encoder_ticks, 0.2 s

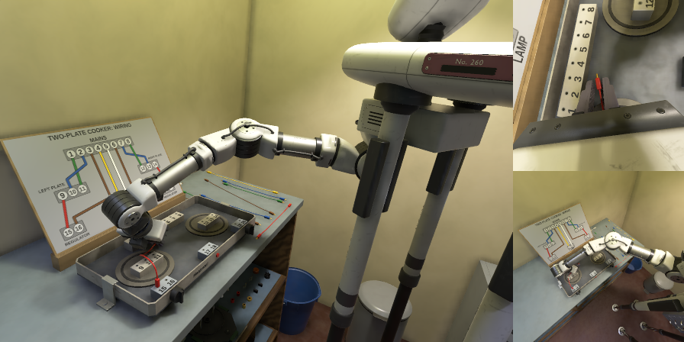R joints -49 98 -119 63 91 -102 -31, 491 536 40, 48 -41 -78, -66 -75 0, 16. Torso joints 672. Base. Camera -231 710 539, 77 -53 -35, -53 -84 9
1487,3158,698,2767,3079,886,1700,16,672,0,0,2048

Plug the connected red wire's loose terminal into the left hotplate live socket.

1488,3158,698,2767,3078,886,1699,0,672,0,0,2048
